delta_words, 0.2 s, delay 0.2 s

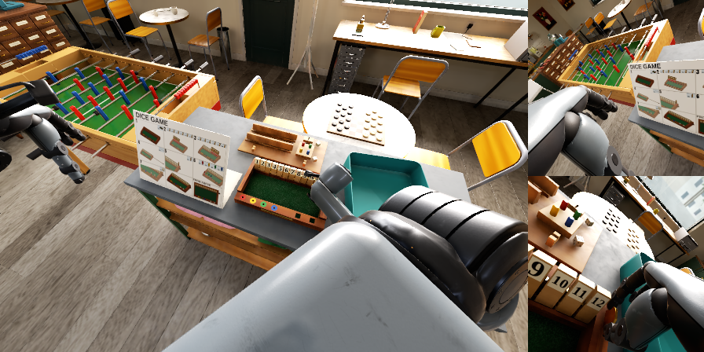R 275 640 420, 11 99 0, 54 -6 84, 8, tips 16 30 123, 25 63 125, 6 45 63, -14 43 56. L -363 270 244, 0 100 0, 56 0 -83, 96, tips 17 13 122, 29 -106 123, 6 -107 125, -18 -107 121. Base. Head -34 54. Camera 707, 0 81 59, 100 0 0

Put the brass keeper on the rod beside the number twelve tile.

R up 1 open 3t500499500i500502500m500500500r500500500 L right 0 B500500500
